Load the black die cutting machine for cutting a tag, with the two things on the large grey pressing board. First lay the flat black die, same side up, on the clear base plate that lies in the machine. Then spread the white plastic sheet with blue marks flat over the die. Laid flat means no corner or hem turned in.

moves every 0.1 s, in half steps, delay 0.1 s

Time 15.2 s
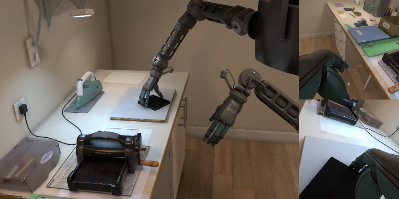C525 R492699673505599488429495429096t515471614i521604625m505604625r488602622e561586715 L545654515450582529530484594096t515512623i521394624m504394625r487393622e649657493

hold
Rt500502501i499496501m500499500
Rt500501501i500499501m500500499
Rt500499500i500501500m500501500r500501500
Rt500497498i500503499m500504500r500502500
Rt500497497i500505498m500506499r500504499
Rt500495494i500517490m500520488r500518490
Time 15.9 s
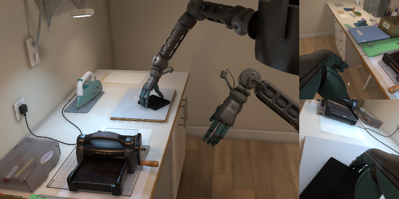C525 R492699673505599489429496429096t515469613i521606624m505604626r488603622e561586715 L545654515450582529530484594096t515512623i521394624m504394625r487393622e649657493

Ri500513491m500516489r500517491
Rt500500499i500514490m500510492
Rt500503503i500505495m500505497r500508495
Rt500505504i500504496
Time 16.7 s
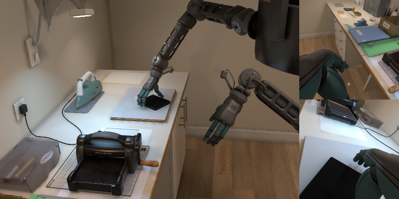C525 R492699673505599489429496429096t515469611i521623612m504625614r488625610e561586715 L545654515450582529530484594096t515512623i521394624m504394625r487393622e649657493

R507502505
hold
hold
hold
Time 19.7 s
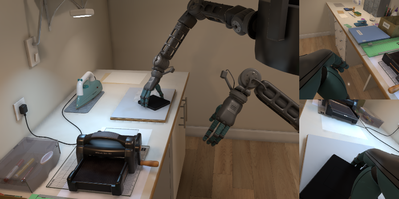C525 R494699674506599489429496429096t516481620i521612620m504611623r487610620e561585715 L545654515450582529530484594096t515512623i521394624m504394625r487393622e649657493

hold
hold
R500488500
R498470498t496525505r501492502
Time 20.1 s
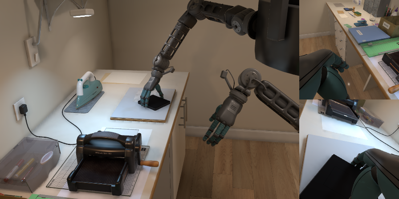C525 R494699674506599489429496429096t514481620i521612620m504611623r488611620e561585715 L545654515450582529530484594096t515512623i521394624m504394625r487393622e649657493

R490446485498506502500
R485432469497512506500
R479436450493522511500
R476452434491530513500t498524505
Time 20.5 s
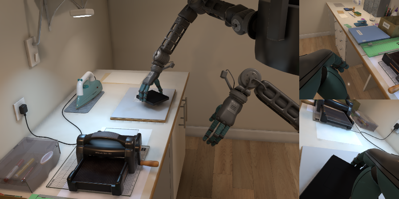C525 R492688670502599487426493433096t513481619i521611621m505611623r488611620e562577715 L545654515450582529530484594096t515512623i521394624m504394625r487393622e649657493

R473466426491534515500
R471472426491532515500
R471474426491532515500e516556517
R470472422489534515500e496554502
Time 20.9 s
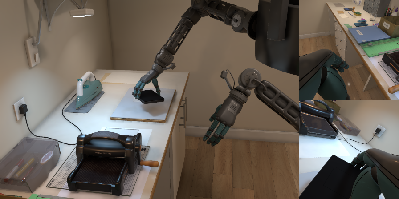C525 R486682656489598482414482453096t514481619i521611621m505611623r488611620e566581718 L545654515450582529530484594096t515512623i521394624m504394625r487393622e649657493

R468470421490534517500t499524505m500488502
R466470421490534517500
R466472417491534515500
R465474413491536513500
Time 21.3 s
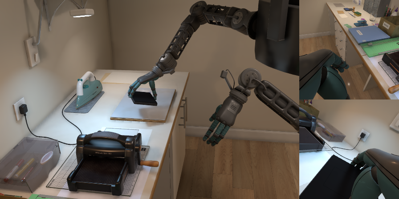C525 R479676640474594479408469476096t514481619i521611621m504611623r488610620e564591718 L545654515450582529530484594096t515512623i521394624m504394625r487393622e649657493

R463480405493534507500
R456488402496530500500t499523505r500492502e443594435
R452496398499524494500e440590419
R452502396501520488500e439582405
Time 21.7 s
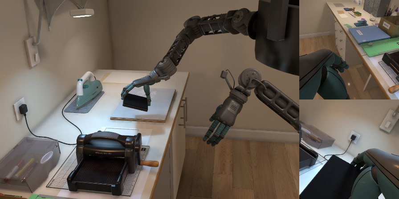C525 R471673621467593482406466499096t515481619i521611621m504611623r488610620e555609709 L545654515450582529530484594096t515512623i521394624m504394625r487393622e649658493

R454510396502516484500e442570395
R454514396502514480500
R452514398502512480500
R452516398502512478500
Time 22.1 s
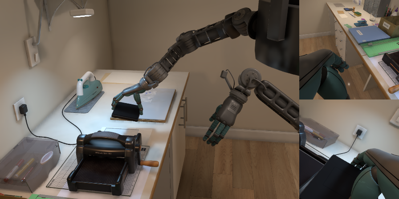C525 R462676600478596486403479509096t515481620i521611621m504611623r488610620e543623688 L545654515450582529530484594096t515512623i521394624m504394625r487393622e649657493

R457514404502512480500
R461512409502510482500
R469510431503508486500t497522505i500481505
R477506454501506490500
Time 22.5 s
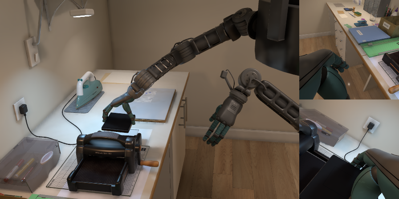C525 R454679581491599488402493517096t515481620i521611621m504611623r488610620e535629662 L545654514450582529530484594096t515512623i521394624m504394625r487393622e649657493

R488504479
R495500492
hold
hold
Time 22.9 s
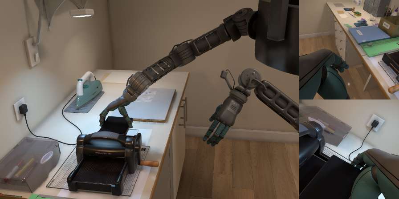C525 R453680577494599489402496519096t515480619i521611621m504610623r488610620e534628652 L545654515450582529530484594096t515512623i521394624m504394625r487393622e649657493

hold
R500506496
R501512488
R504526478t496521505r501492502e500502476
R503534474
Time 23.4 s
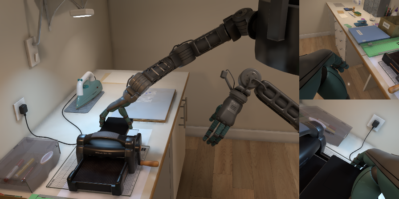C525 R453681576494599489402496518096t515480619i521611621m504610623r488610620e534629651 L545654515450582529530484594096t515512623i521394624m504394625r487393622e649657493

R502536480
R501532490
R502524498
R500514500
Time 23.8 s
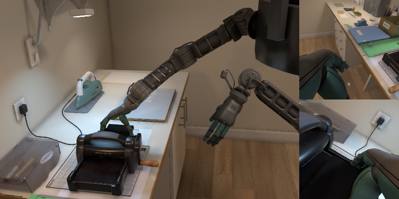C525 R453688572494599489402496518096t514480619i521610621m504610623r488609620e535630646 L545654514450582529530484594096t515512623i521394624m504394625r487393622e650657493

R500506500
hold
R500500500t498521505i499482505
hold
hold
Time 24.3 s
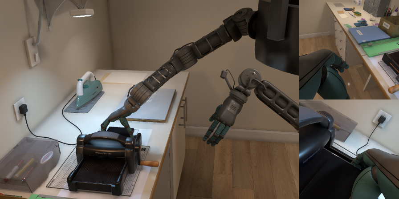C525 R453690572494599488402496518096t514480619i521610621m504610623r488609620e535631646 L545654515450582529530484594096t515512623i521394624m504394625r487393622e650657493

Rt499510503i500491503m500494501r500496501
Rt499500500i501500500m501500500r501500500
Rt500498499i500502499m500502499r500502499
Rt498496497i500504497m500504497r500504497
Rt500494495i500508494m500506495r500506496
R500500500t500495496i500508494m500508494r500509494
Rt501498498i500504498
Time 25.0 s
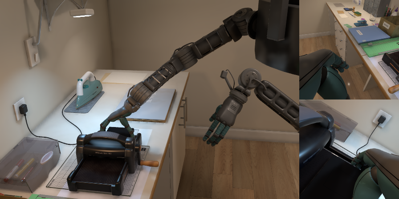C525 R453690572494599489402496518096t513475616i521615618m505614620r488614617e535631646 L545654514450582529530484594096t515512623i521394624m504394625r487393622e650657493

Rt501501500m499503498
R500494500
R500480500
R501460508
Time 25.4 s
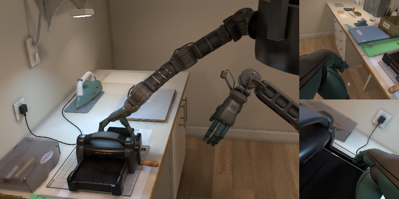C525 R453690572494599489402496518096t515474615i521620616m504620616r488621613e535631646 L545654515450582529530484594096t515512623i521394624m504394625r487393622e650657493

R506440522500500504500
R517440547501502508500t500507506i500488508m500489508r500489508
R527454576499502510500t500511507i500487508e506490602
R536474597499500512500t500511506i500484508m500488507r500487507e516490621
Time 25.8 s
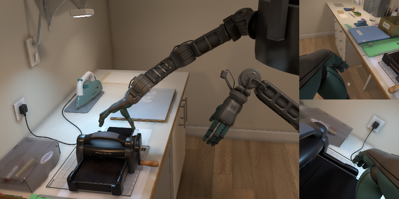C525 R454679576491599489402493519096t515475616i521618618m504618618r488619615e534629653 L545654514450582529530484594096t515512623i521394624m504394625r487393622e650657493

R538486607499500514500t500513505i500483504m500487503r500486503e526486626
R540492605499500514500t500515503i500488501m500487501r500487501
R540496605497500514500t500512502i500496500m500489500r500490500
R538498605497500514500i500499499m500495500
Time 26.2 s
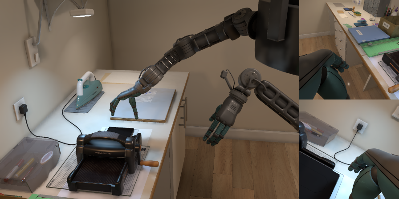C525 R462675596481598488403484519091t515492624i521595626m504600625r488600622e539626677 L545654515450582530530484594096t515512623i521394624m504394625r487393622e649657493

R538500607499500512500t500501500i500499500m500499500
R538500605499500510500t500507501i500494500m500498500
R538502605497500508500t500503500i500499500m500499500
R536504605497500506500t500507501i500497501m500497500
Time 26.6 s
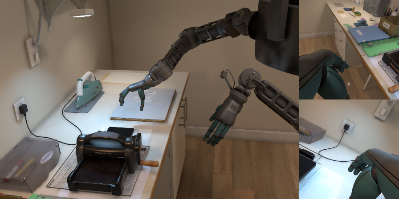C525 R469675617472595487405475519080t515499625i521593625m504595625r488595621e549619698 L545654515450582530530484594096t515512623i521394624m504394625r487393622e649657493

R536508607t500497499i500503500m501500500
R536512605496500500500m500501500
R536514605496500498500m500501500
R536516605495500494500
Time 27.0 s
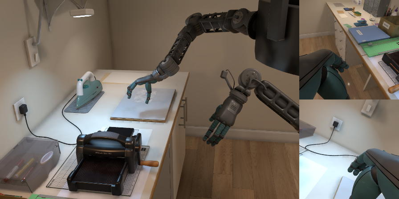C525 R475676636469594486406472520076t515502625i521593626m504594625r488595621e559603713 L545654515450582530530484594096t515512623i521394624m504394625r487393622e649657493

R534516605495500492500
R534518605495500490500
R534520605495500490500e538434514
R534520605495500488500
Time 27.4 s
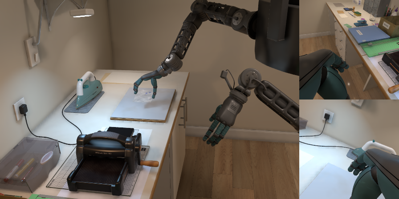C525 R484679660472594482405476521080t515499624i521594626m504594625r488595621e567585719 L545654515450582530530484594096t515512623i521394624m504394625r487393622e649657493

R534520605495500488500
R534518601495500490500
R531518593495500490500
R525516576497500492500
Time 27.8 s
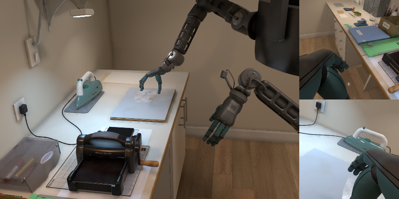C525 R491683680479595478404483521080t515499624i521594626m504594625r488595621e574575721 L545654515450582530530484594096t515512623i521394624m504394625r487393622e649658493

R517512555497500494500
R511506531500500496500
R505502514
hold
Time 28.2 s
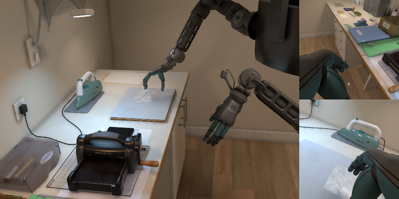C525 R495686692483596476403488521080t515499624i521594626m504594625r488595621e578573722 L545654515450582529530484594096t515512623i521394624m504394625r487393622e649658493

hold
R496508500500500496500
R494520503497500492500
R490536503497500486500
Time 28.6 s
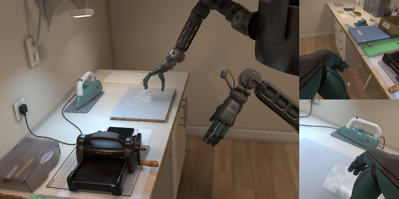C525 R495687693485596476403490521080t515499624i521594626m504594625r488595621e578573722 L545654515450582529530484594096t515512623i521394624m504394625r487393622e649658493

R488546505496500482500
R492546503497500486500
R496534502
R500524500500500498500
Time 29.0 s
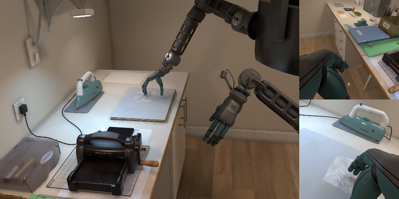C525 R493695694494596474402500521080t515499624i521594626m504594625r488595621e572578720 L545654515450582529530484594096t515512623i521394624m504394625r487393622e649658493

R500516500
R500508500
R502506500
Rr499501500
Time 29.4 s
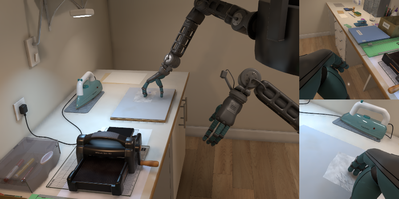C525 R493698694494596474402500521080t515499624i521594626m504594625r488594621e571580720 L545654515450582529530484594096t515512623i521394624m504394625r487393622e649658493

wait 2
R502508500m499502500r498502501
R504510498
R507510493
R515510485
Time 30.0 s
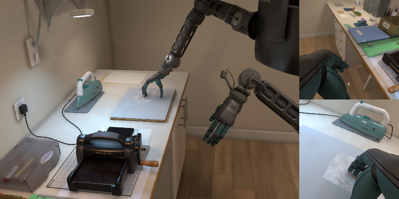C525 R493698694493597475402499522080t515499624i521594626m504595625r488593622e571581720 L545654515450582529530484594096t515512623i521394624m504394625r487393622e649658493

R523510472r498503500
R532508457m501499500
R539508446
R543508444r500496501
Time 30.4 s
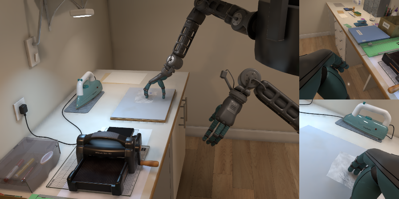C525 R497698688493597475402499522081t515499624i521594626m504595625r486600621e571580720 L545654515450582529530484594096t515512623i521394624m504394625r487393622e649658493

R545506443r501495501
R545506443r501493501
R543506444m500499501r501493501
R543506444r501493501
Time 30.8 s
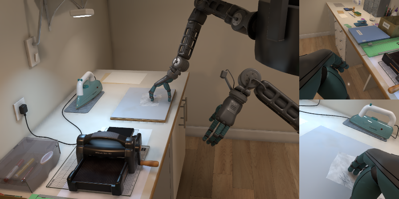C525 R504698678493597475402499522081t515499624i521594626m504595625r487598621e571580720 L545654515450582529530484594096t515512623i521394624m504394625r487393622e649658493

R543506442m499498501r500494501
R545506441r500495501
R545506441
R543506444m500498500
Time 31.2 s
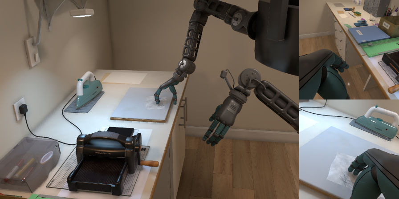C525 R510698669493597475402499522081t515499624i521594626m504595626r487594622e571581720 L545654515450582529530484594096t515512623i521394624m504394625r487393622e649658493

R541506446
R538506452r500498500
R529506463
R520506474
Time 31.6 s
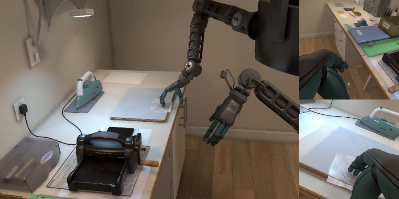C525 R518698658493597475402499522080t515499624i521594626m504594626r487594622e569584720 L545654515450582529530484594096t515512623i521394624m504394625r487393622e649658493

R513506485
Rm501499500
Rr500499500
hold
hold
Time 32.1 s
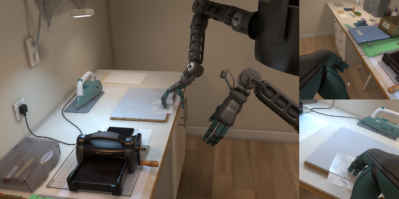C525 R519698656494597475402499522080t515499624i521594626m504594625r487594622e569586720 L545654515450582529530484594096t515512623i521394624m504394625r487393622e649658493

R508506495498504498500
R509506491498510498500
R511506489498516498500m499500500
R511506489498518496500r500498501
R511506491498516496500
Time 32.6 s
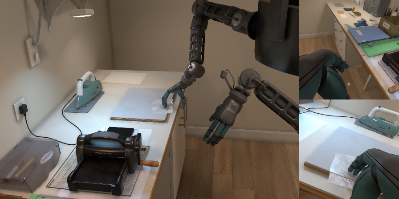C525 R520698655492596475404499527080t515499624i521594626m505594625r488595621e568587720 L545654515450582529530484594096t515512623i521394624m504394625r487393622e649658493

R511506491498514496500
hold
Rr499495501
hold
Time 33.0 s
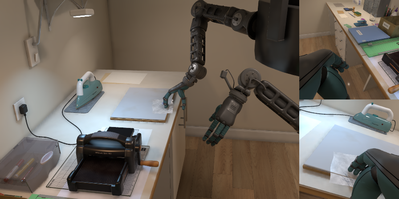C525 R521698654490596476407499536081t515499624i521594626m504595625r488597621e567590719 L545654515450582529530484594096t515512623i521394624m504394625r487393622e649658493

Rr499494501
hold
R506500497
R506486497500500498500m500498501r499493501
R506480501503500506500t500514500i500489500m500488500r499488500
R503482508510498517500m500488500r500490499
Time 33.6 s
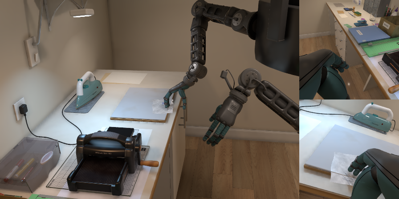C525 R522697653490597476407499536079t515499624i521594626m504593626r487591622e567589719 L545654514450582529530484594096t515512623i521394624m504394625r487393622e649658493

R505494512515496527500t500513500i500489499m500488499r500489499
R507500511515494533500t500511500i500489500m500488500r500488500
R507504513518494536500t500510500i500488500m500488500r500488500
R505504514518496536500t500509500i500488500m500488500r500488500
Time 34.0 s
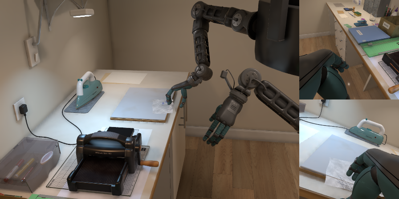C525 R522695656475595484407481533050t515515624i521580625m504579625r487578622e567591719 L545654515450582529530484594096t515512623i521394624m504394625r487393622e649658493

R505504514518496536500t500509500i500490500m500495500r500495500
R506506516520494536500t500504500i500495500m500495500r500496500
R506506516520494536500t500503500i500496500
R506508516519496534500t500499500i500499500m500499500
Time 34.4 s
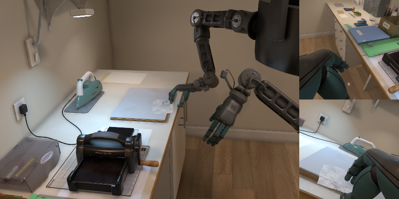C525 R522696659449586496416451524026t515526624i521567625m504567625r487567622e565600718 L545654515450582529530484594096t515512623i521394624m504394625r487393622e649658493

R506508516517496534500t501505499i500496499m500499499
R506508516518494536500t500503500i500499500m500499500
R505508514517494534500t500505499i500497499m500498499
R503506512517496531500t500509498i500495499m500497499
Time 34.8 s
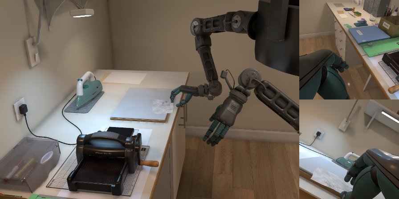C525 R523697663429571504430430513021t515529624i521564625m504565625r487566622e565611716 L545654515450582529530484594096t515512623i521394624m504394625r487393622e649658493

R499510510512498523500t500499500i500501500m500500501
R495516509508498515500t500497501i500503501m500501501
R488520505505498508500
R478518502
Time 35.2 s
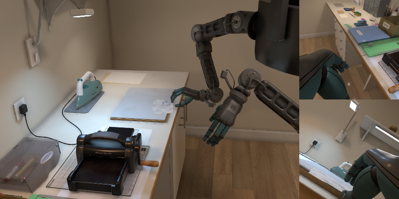C525 R522699665420559507441420506020t515530624i521564625m504565625r487566622e566618713 L545654515450582529530484594096t515512623i521394624m504394625r487393622e649658493

R470512501
R470506501
R478502502
R490500501
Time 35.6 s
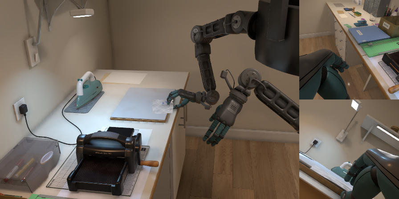C525 R517701665420559507441419505021t515529624i521565625m504565625r487566622e566620712 L545654515450582529530484594096t515512623i521394624m504394625r487393622e649658493

Rt500499500
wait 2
R502498500t500504500i500495500m500495500r500495500
R504494500
R504492500i500495500m500495500r500495500
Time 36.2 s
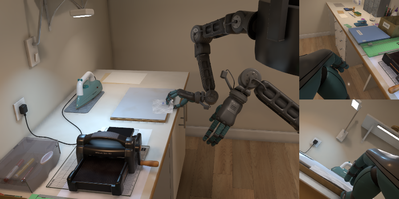C525 R516700665420559508441419505020t515529624i521564625m504564625r487565622e565620712 L545654515450582529530484594096t515512623i521394624m504394625r487393622e649658493

R502492500t500504500i500495500m500495500r500495500
R500492500i500495500m500495500r500495500
R500492500t500503500i500494500m500495500r500495500
R500494500t500504500i500494500m500494500r500495500
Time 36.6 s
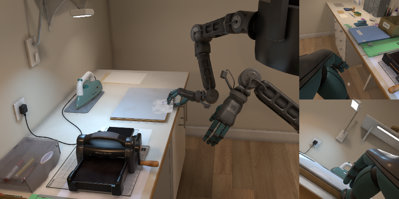C525 R517699665420559508441419505008t515534624i521557626m504557626r487558622e565618713 L545654515450582529530484594096t515512623i521394624m504394625r487393622e649658493

R500494500i500494500m500495500r500495500
Rt500504500i500494499m500494500r500494500
Rt500504500i500494498m500494499r500494500
Rt500505500r500495500
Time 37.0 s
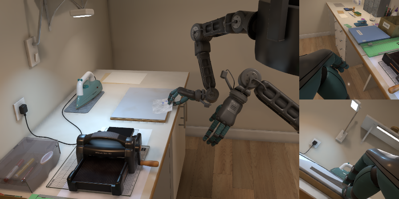C525 R517698665420559508441419505000t515537624i521551626m504551626r487552622e565617713 L545654515450582529530484594096t515512623i521394624m504394625r487393622e649658493

Rt500506500
Rt500504499i499499500
Rt500504498i499498499
Rt500504498
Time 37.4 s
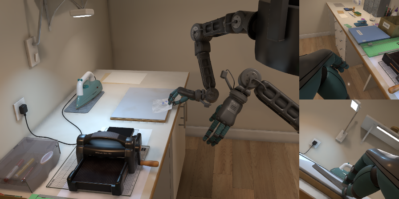C525 R517698665420559508441419505000t515538626i522550626m504548626r487547622e565617713 L545654515450582529530484594096t515512623i521394624m504394625r487393622e649658493

Ri500497499
hold
R498496498
R496484498
R490464499
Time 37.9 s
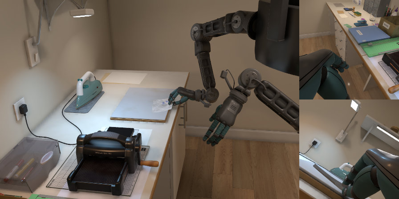C525 R517698665420559508441419505000t515537625i521550625m504548625r487547622e565617713 L545654515450582529530484594096t515512623i521394624m504394625r487393622e649658493

R484440498
R475422490
R465414473
R455418454500502500500
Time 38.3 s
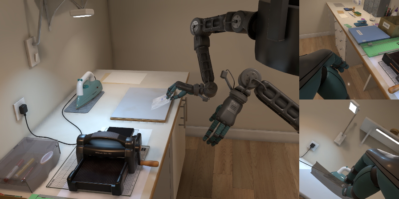C525 R514687664420559508441419505000t515537625i521550625m504547625r487547622e565609716 L545654515450582529530484594096t515512623i521394624m504394625r487393622e649658493

R449434435
R446450421500502502500
R445462413500502502500
R445468409500504502500
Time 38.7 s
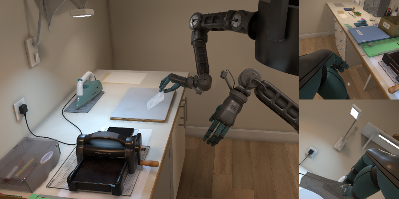C525 R504673652420559509441419506000t515537625i521549625m504547625r487547622e563606715 L545654515450582529530484594096t515512623i521394624m504394625r487393622e649658493

R445470409e468552459
R445470411500502500500e465550451
R443470411500502500500e465548447
R445472411500502500500e464550441
